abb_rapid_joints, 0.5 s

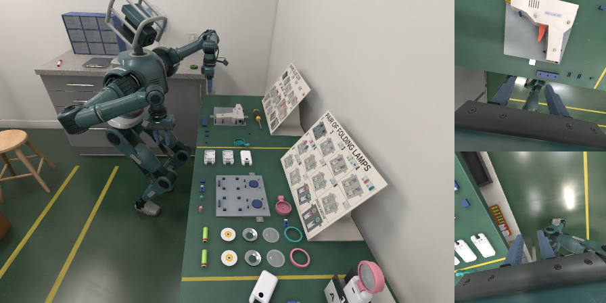R joints 122 90 -104 119 -81 105 109, 330 -409 120, 0 1 -100, -98 -19 -1, 29. L joints 116 27 -93 105 115 -93 -89, 388 65 181, 0 0 -100, 23 -97 0, 60. Torso joints 265. Base. Camera 761 -1130 695, -17 78 -61, 97 24 4
T_ROB_R: MoveAbsJ [121.6,90.0,-104.1,118.8,-80.8,104.7,109.0], vmax, fine, tool0;
T_ROB_R: g_MoveTo 29.0;
T_ROB_L: MoveAbsJ [116.5,27.3,-93.2,104.8,115.1,-92.6,-89.3], vmax, fine, tool0;
T_ROB_L: g_MoveTo 60.2;
Set_torso [264.9];
Set_base [0.0,0.0,0.0];

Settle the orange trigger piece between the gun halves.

Stop;
